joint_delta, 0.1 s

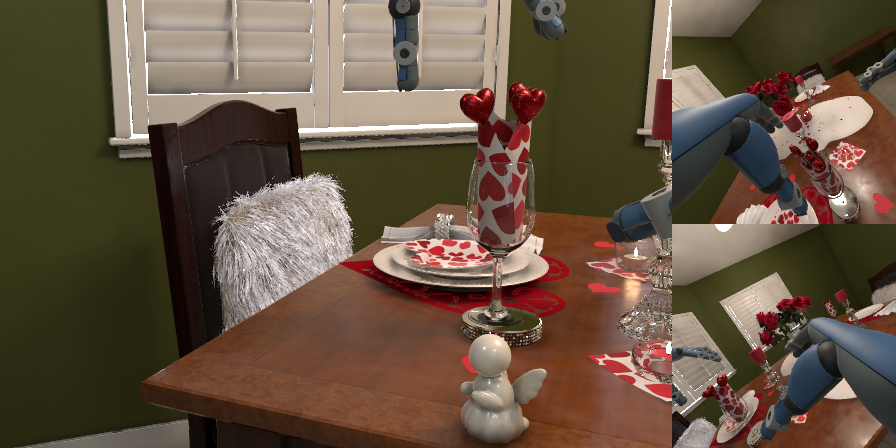R joints 108 43 26 97 95 -48 -110, 749 -176 255, 14 94 -30, 96 -6 28, 154, tips 26 -17 196, 37 167 199, 7 168 200, -22 168 194. L joints 145 -11 -17 111 -60 44 51, 768 235 356, 31 -14 -94, -86 38 -34, 154, tips 26 17 196, 37 -167 198, 7 -169 199, -22 -168 194. Torso joints 288. Camera 276 -578 343, 34 91 -22, 94 -35 0

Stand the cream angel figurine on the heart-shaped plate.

R501500500502503502497500 L548488562578584506419500t500500500i500500500m500500500r500500500
